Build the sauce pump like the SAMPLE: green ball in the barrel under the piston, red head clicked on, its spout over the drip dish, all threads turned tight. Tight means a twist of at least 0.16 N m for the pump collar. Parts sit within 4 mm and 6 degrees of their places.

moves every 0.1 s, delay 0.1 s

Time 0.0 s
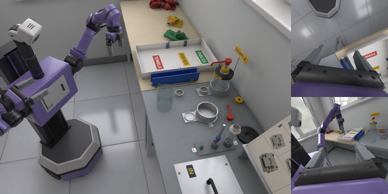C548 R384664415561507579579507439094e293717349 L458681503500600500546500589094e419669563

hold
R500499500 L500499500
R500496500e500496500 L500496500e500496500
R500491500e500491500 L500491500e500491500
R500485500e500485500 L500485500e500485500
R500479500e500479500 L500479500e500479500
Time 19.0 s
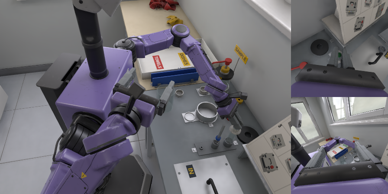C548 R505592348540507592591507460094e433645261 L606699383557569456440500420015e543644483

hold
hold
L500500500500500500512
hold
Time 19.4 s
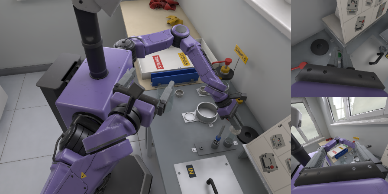C548 R505592348540507592591507460094e433645261 L606699384557569456440500420027e543645483

hold
hold
hold
hold
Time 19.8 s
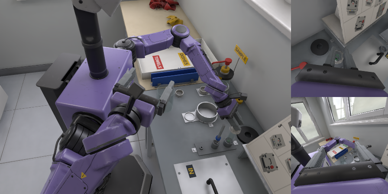C548 R505592348540507592591507460094e433645261 L606699384557569456440500420027e543645483

hold
hold
hold
hold
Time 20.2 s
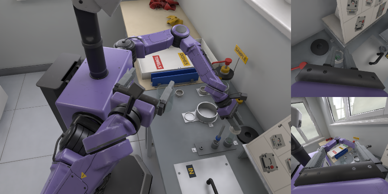C548 R505592348540507592591507460094e433645261 L606699383557569456440500420027e543645483

L497489502
L492479503500499500517
L482467502499495499500
L471462500499491498500
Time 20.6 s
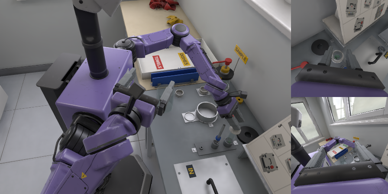C548 R505592348540507592591507460094e433645261 L605694384558569457441500420044e542642485

L460465496499488497500
L454474494499486497500
L459490494499487497500
L469503496499489498500
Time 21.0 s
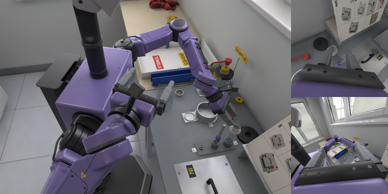C548 R505592348540507592591507460094e433645261 L592685383565567464452500412044e542637484

L481509498
hold
hold
L498502500500499500500
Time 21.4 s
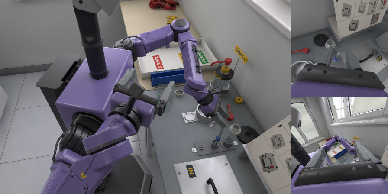C548 R505592348540507592591507460094e433645261 L587687382568566468457500410044e542636482

hold
hold
hold
hold
